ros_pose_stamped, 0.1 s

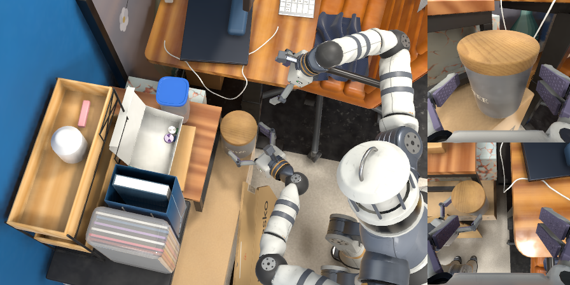R 422 -361 833, 52 -1 -86, -3 -100 0, 120. L 486 -242 643, 77 -57 -28, -59 -81 0, 120. Camera 397 367 2205, 11 -35 -93, -98 -22 -3
right_pose: {position: {x: 0.4223, y: -0.3608, z: 0.8331}, orientation: {x: 0.963, y: -0.012, z: 0.268, w: 0.002}}
right_gripper: {position: 0.1200}
left_pose: {position: {x: 0.4862, y: -0.2420, z: 0.6433}, orientation: {x: 0.761, y: -0.247, z: 0.570, w: 0.187}}
left_gripper: {position: 0.1199}

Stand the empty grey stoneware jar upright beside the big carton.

right_pose: {position: {x: 0.4058, y: -0.3808, z: 0.8541}, orientation: {x: 0.965, y: -0.014, z: 0.263, w: 0.005}}
left_pose: {position: {x: 0.4801, y: -0.2380, z: 0.6933}, orientation: {x: 0.790, y: -0.253, z: 0.531, w: 0.171}}
